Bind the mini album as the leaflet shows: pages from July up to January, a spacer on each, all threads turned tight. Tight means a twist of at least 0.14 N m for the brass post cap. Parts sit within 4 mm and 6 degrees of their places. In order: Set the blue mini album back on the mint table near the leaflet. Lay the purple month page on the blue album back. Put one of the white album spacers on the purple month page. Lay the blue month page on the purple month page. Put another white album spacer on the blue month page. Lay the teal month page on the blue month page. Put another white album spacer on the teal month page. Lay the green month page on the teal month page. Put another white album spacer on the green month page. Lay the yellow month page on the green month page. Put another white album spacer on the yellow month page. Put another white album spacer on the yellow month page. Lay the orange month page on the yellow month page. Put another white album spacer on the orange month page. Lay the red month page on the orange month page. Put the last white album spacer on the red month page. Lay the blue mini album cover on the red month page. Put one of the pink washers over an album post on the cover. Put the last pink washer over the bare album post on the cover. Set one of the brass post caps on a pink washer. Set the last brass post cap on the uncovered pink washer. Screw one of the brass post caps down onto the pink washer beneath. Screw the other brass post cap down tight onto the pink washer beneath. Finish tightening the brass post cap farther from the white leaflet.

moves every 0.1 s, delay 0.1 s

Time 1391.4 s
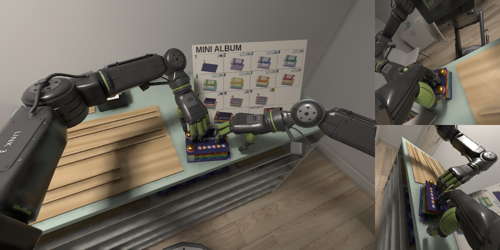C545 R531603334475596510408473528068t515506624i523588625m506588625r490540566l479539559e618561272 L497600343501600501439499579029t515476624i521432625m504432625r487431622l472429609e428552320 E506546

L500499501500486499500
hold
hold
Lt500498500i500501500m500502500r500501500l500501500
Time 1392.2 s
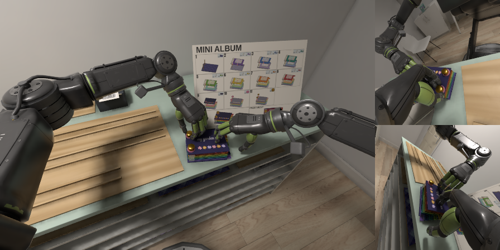C545 R531603334475596510408473528068t515506624i523588625m506588625r490540566l479539559e618561272 L497600343501600502425500566019t515470625i521436625m504437626r487435622l472433609e420552318 E506546

L500500501500507500500t500494498i500503499m500502499r500506500l500506500
Rm500488502 L500500501500513500500t502481493i500508497m500505497r500505500
L500501501500523500500t503472488i500513495m500507496e524497506
L501501500500532500500t502476491i499512496
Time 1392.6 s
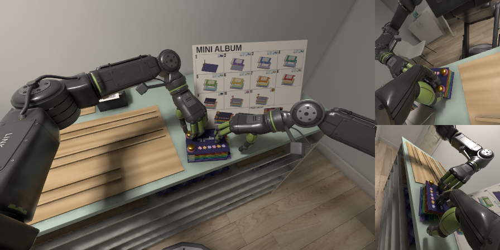C545 R532603334475596510408473528067t515506624i523588625m506588625r490540566l479539559e618561272 L497600343501600502437500577014t516467624i521438625m504438625r487441622l472439609e423552319 E506546

L501500500500537500500t500476491i499513496m501508497r500501500l500501500
R502518497m499489503 L501500499500536500500t498477491
L500500499500522500500
L500500499500508500500t495479492i500512496m501505498
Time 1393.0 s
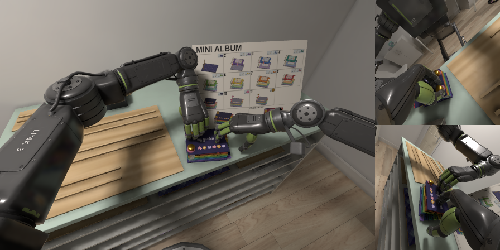C545 R531603334475596510408473528068t515506624i523588625m507588625r490540566l479539559e618561272 L497600343501600501481500598012t520466624i521438625m504440625r487442622l472440609e438552321 E506546

Lt494481492i500511496
Rm499488502 Lt493483493i499510496m501504498
Rm499488502 L499500500500500500500t493484494i499508497
hold
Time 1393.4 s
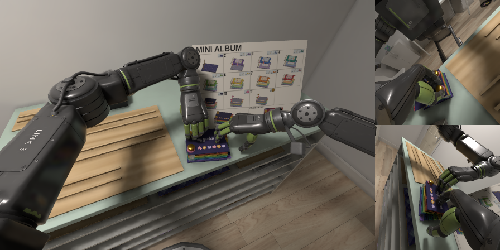C545 R531603334475596510408473528068t515506624i523588625m507588625r490540566l479539559e618561272 L497600343502600501484500599013t519467624i521439625m504440625r487443622l472440609e440552321 E506546

Lt494483494
Lt494484494
hold
hold
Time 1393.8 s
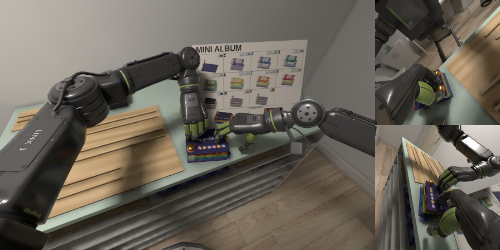C545 R531603334475596510408473528068t515506624i523588625m507588625r490540566l479539559e618561272 L497600343502600501484500599013t518467624i521438625m504439625r487443622l472440609e439552321 E506546

hold
Lt493484494
Lt495485495
Rm499487502 Lt497493498i500504499m500502499
L500500499500499500500t501500500i500499500m500500499
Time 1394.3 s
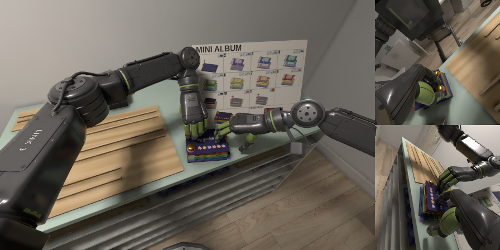C545 R531603334475596510408473528068t515506624i523588625m507588625r490540566l479539559e618561272 L497600343502600501484500599013t517467624i521439625m504439625r487443622l472440609e439552321 E506546

L500500499500497500500t501502500i500497500m500498500r500497500l500497500
L500500500500494500500t500504500i500495500m500495500r500495500l500495500
L500500500499484500500t499505499i500494500m500493500r500491500l499489500
Rm499487501 L500500500499470500500t497505500i500496501r500491500l500491500
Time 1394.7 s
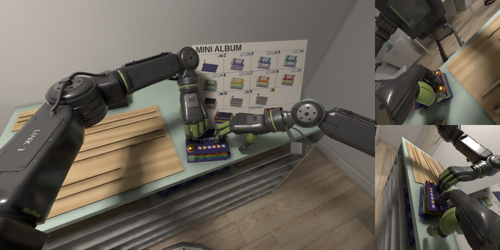C545 R531603334475596510408473528068t515506624i523588625m506588625r490540566l479539559e618561272 L497600343501600501479499598019t518470624i521436625m504437625r487440622l472438609e438552321 E506546

L499500501500462501500t497504500r500493500e461501494
L498499501500459501500t498502501m500499501
L499499501499470500500t499500500
L500500501499487499500
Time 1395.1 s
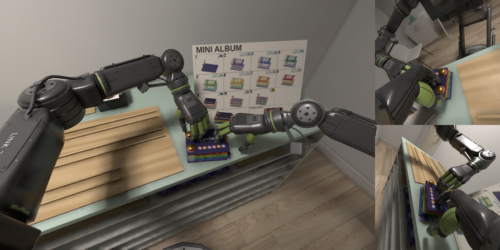C545 R531603334475596510408473528067t515506624i523588625m506588625r490540566l479539559e618562272 L497600342500600502433499574029t515476624i521432626m504431625r487431622l472429609e423553319 E506546

hold
hold
Lt500499500i500502500m500502500r500501500l500502500
Rm499488502 L500500501500501500500t500496500i500506500m500506500r500505500l500505500
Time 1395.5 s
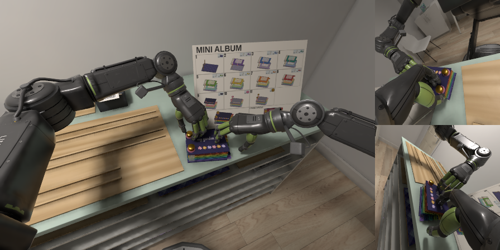C545 R531603334475596510408473528067t515506624i523588625m506588625r490540566l479539559e618562272 L497600343501600501424500565028t515475624i521432626m504431626r487431622l472429609e420553318 E506546

Ll500505500
L500500501500502500500t500496501i500506500m500506500r500505500l501506500
L500500500500503500500t500496500i500504499m500505499r500505500l501505500
Rm500488502 L500500500500507500500t500496500i500502500r500504500
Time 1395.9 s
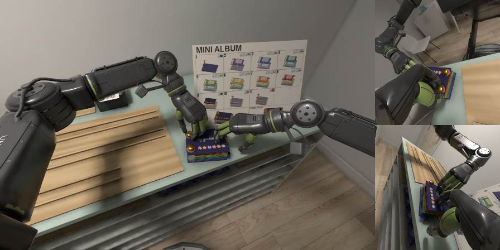C545 R531603334475596510408473528067t515506624i523588625m506588625r490540566l479539559e618562272 L497600343501600501426500567019t515471624i521437626m504437626r487436622l472435609e421553319 E506546

L499500501500513500500t500494498i500504499m500502499r500508500l500506500e512498503
L499500501500523500500t501483494i499509497m501504498
L500501501501532500500t502475490i499515494m501507497
Re497502505 L500501501501537499500t501477491i499514495e537497505
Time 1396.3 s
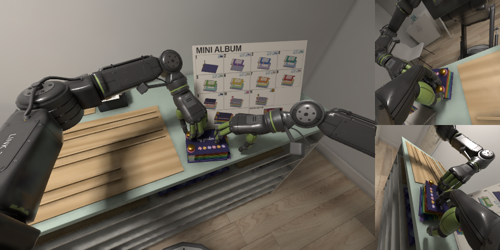C545 R531604334475596510408473528067t515506624i523588625m506588625r490540566l479539559e618562272 L497601342501600501441500581015t516469624i521439626m504439625r487443622l473441609e426554320 E506546

L500500500500535500500t499479492
L500500500500522500500
Lt496480493
Lt494482494i499512496
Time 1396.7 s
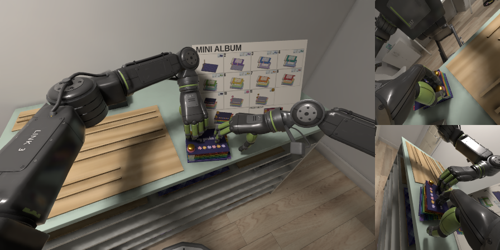C545 R531603334475596510408473528068t515506624i523588625m507588625r490540566l479539559e618561272 L497600343502600500483500599012t520467624i521440625m504440625r487445622l473442609e439552321 E506546

Lt494483494i499511496m500505498
Lt495488496i500507497m500504498
Rm499488502 Lt498496499i500502500m500501500
L501500500500498500500t500501500i500499500m500499500r500499500l500499500
L501500500500495500500t500503500i500497500m500497500r500496500l500496500
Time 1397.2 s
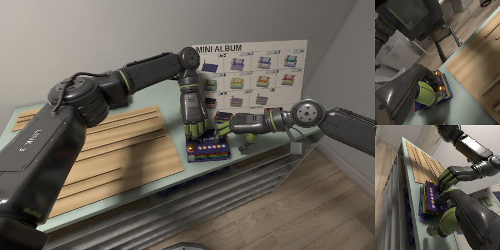C545 R531603334475596510408473528067t515506624i523588625m506588625r490540566l479539559e618561272 L497600343502600501484500599013t520468624i521440625m503440625r487445622l473442609e439552321 E506546

L500501501500491500500t500504500i500495500m500495500r500494500l500494500
L500500501499478501500t497506500i500492500m501493500r500488500l499489500
L500500501499466501500t496506500l500490500e467499496
L499499501500460500500t496503500r500492500
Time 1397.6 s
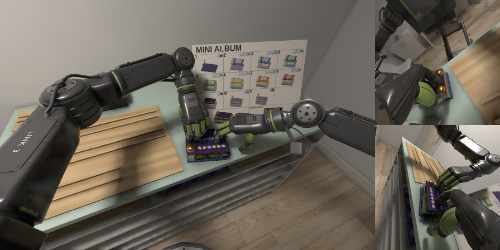C545 R531603334475596510408473528068t515506624i523588625m506588625r490540566l479539559e618561272 L497600343501600501460500592025t519473624i521433625m504434625r487436622l472434610e435553321 E506546

L498499500500462500500i500499500
L499499500499476500500t498499500
hold
L500500501500499499500
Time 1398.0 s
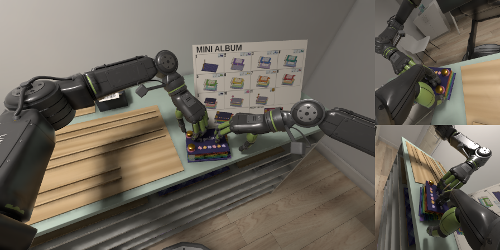C545 R532603334475596510408473528067t515506624i523588625m506588625r490540566l479539559e619561272 L497600342500600501425500566029t516475624i521431625m504432625r487431622l472429609e421553319 E506546

hold
L500501501500500500500
Lt500496500i500505500m500504500r500505500l500505500
L500500501
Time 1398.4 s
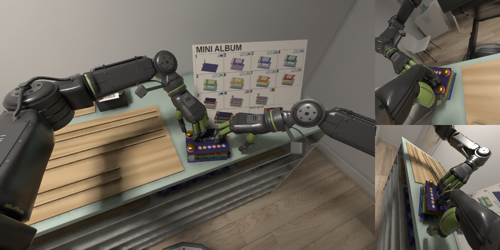C545 R531603334475596510408473528067t515506624i523588625m506588625r490540566l479539559e618561272 L497600342501600501425500566028t515475624i521431625m504432625r487431622l472429609e420553318 E506546

L499500501500501500500t500496500i500505500m500504500r500505500l500505500
L499500501500502500500t500496500i500505500m500504500r500505500l500505500
L500500501500503500500i500505500m500504500r500505500
L500500501500507500500t500497500m500504500
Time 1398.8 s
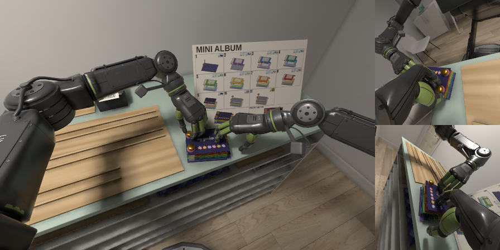C545 R531603334475596510408473528067t515506624i523588625m506588625r490540566l479539559e618561272 L497600342501600501426500567018t515470624i521438626m504437625r487437622l472436609e420553319 E506546

L499500501500513500500t500493498i500504498m500501499r500504500l500504500
L499501501500523500500t502479493i499510496m500504498e522497505
L500501501500533499500t503469486i499516493m500507496
L501500501500537499500t502472488i499514495
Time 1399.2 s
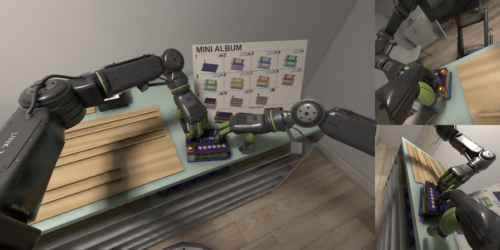C545 R532603334475596510408473528067t515506624i523588625m506588625r490540566l479539559e618561272 L497600343501600501446499584013t517467624i521440625m504438625r487442622l472440609e426553320 E506546

L501500500500535500500i499515495m501509497r500502500l500501500
L501500500500522500500t497476490i499516494
Lt495477491i499514495
Lt494479492i499512496m501507497
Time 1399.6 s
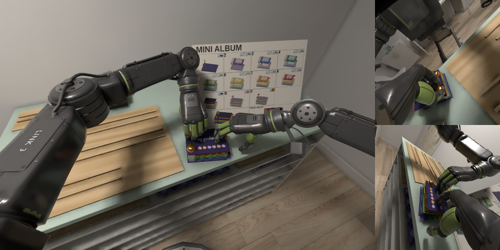C545 R531603334475596510408473528067t515506624i523588625m506588625r490540566l479539559e618561272 L497600343502600500484500599010t521465623i521441625m504439625r487444622l472441609e439553321 E506546

Lt493482493i499510496
Lt494488495i499507497m500505498
L502500500500499500500t498495498i500503499m500502499
L502500500500498500500t500501500i500499500m500499500r500499500l500499500
L501500500500495500500t500502500i500497500m500496500r500496500l500496500
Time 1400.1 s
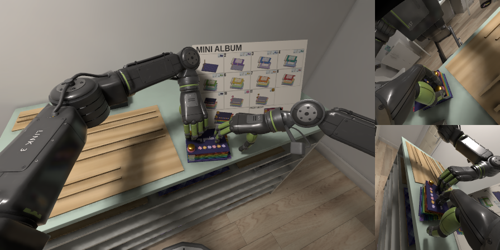C545 R531603334475596510408473528067t515506624i523588625m506588625r490540566l479539559e618561272 L497600343501600500483500599012t521467623i521440625m504439625r487444622l472442609e440553321 E506546

L501500500500490500500t500504500i500495500m500494500r500494500l500494500e491499500
L500500500500476500500t496507500i500492500m500493500r500488500l499488500
L500500501500461501500t494508500m500496500l500491500e461500495
L499500501500454501500t494506500
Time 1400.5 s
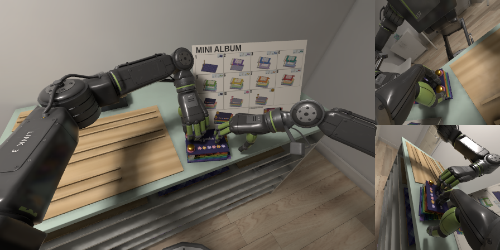C545 R531604334475596510408473528068t515506624i523588625m506588625r490540566l479539559e618561272 L497601342501600501458500591024t520472624i521434625m504432625r487435622l472433610e434553321 E506546

L499499501500457500500t497502500
L499499500499473499500t499499501e473499493
L500499500499490499500
L500500501
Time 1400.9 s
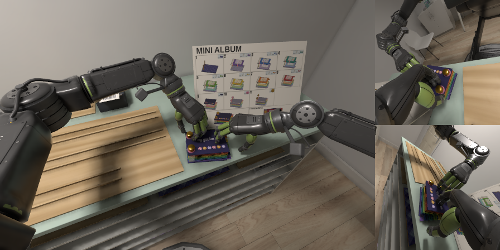C545 R532604334475596510408473528067t515506624i523588625m506588625r490540566l479539559e618562272 L497601342501600501419500559029t515476624i521431625m504431625r487431622l472429609e418553318 E506546

Rm500488501
Lt499495500i500504500m500505500r500505500l501506500
Lt499494500i500510501m500510501
L500500501500501500500m500504501r500505500
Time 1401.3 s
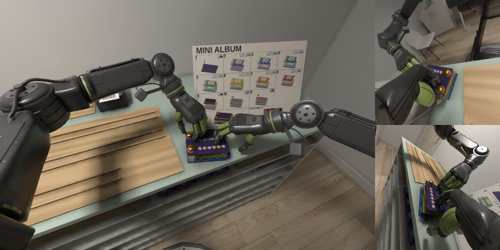C545 R531604334475596510408473528067t515506624i523588625m507588625r490540566l479539559e618562272 L497601342501600501419500559024t515473625i521433625m504434625r487433622l472432610e418553318 E506546

L500500501500502500500t500495500i500505500m500505500r500506500l500505500
L500500501500503500500t500499499i500503499m500502499r500508500l500507500
L500500501500507500500t501489497i499507498m500505498r500508500l500507500
Rm499488502 L500501501500512500500t502480493i499512496m501507497
